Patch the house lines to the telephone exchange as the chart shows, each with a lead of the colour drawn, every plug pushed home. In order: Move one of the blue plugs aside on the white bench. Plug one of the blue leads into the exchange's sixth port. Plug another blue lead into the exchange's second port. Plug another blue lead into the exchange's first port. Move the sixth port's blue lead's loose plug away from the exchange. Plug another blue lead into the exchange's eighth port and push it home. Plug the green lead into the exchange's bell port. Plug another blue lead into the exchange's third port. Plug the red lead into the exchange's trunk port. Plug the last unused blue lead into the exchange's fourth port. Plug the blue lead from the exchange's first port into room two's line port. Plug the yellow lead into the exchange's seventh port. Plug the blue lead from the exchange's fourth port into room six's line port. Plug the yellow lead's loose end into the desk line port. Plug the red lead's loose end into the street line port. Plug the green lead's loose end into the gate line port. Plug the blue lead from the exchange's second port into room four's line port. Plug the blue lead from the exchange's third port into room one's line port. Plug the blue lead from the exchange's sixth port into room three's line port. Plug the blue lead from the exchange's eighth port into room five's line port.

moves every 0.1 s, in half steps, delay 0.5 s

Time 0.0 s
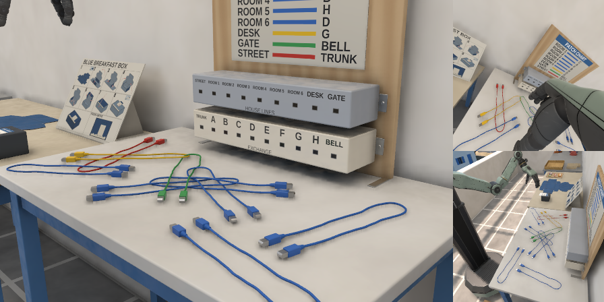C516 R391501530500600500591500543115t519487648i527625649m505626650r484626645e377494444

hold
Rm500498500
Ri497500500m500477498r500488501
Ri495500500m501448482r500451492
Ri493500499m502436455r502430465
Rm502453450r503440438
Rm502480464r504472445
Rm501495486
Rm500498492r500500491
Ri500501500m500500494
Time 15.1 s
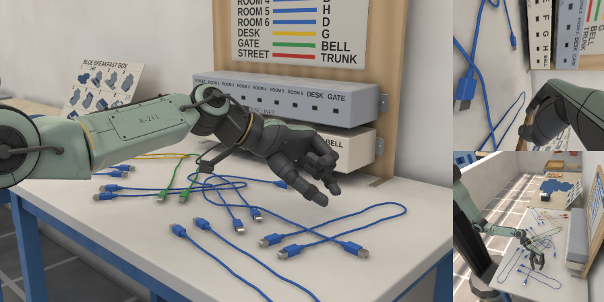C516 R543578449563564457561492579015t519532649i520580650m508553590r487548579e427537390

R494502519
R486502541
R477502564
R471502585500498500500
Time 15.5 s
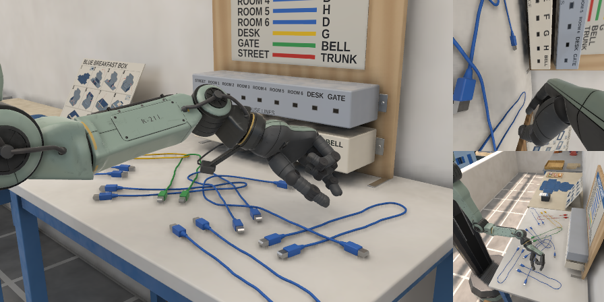C516 R543578449563564457561492579015t519532649i520580650m508553590r487548579e427537390

R467502601
R465502607
R463502609500498500500
R463502609
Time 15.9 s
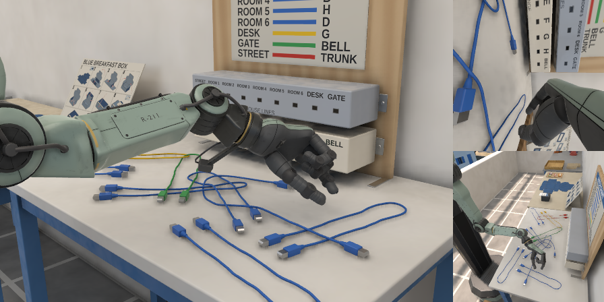C516 R542578453563564457561492579015t519532649i520580650m508553590r487548579e428537391

R466502599
R469502589502498502500
R477502568
R485500545
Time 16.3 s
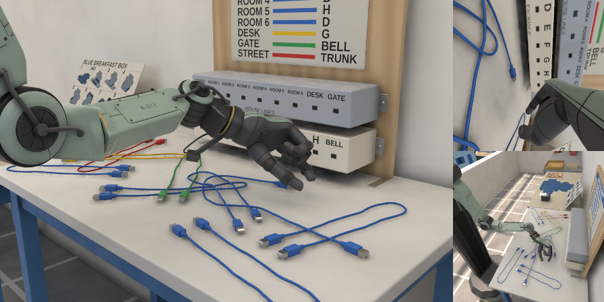C516 R534579474564564457561492579015t519532649i520580650m508553590r487548579e431534403

R492500521
hold
hold
R502500498500498500500
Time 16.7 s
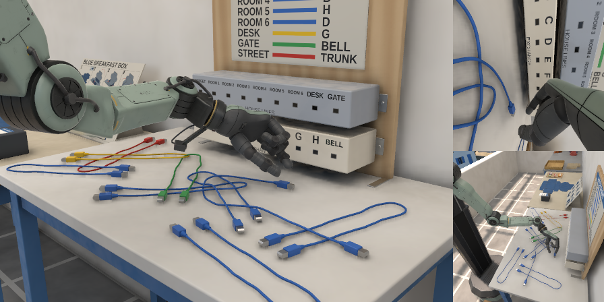C516 R526579496564564458560493580015t519532649i520580650m508553590r487548579e434527419

hold
hold
R507510495500502500500
R513520489500504500500
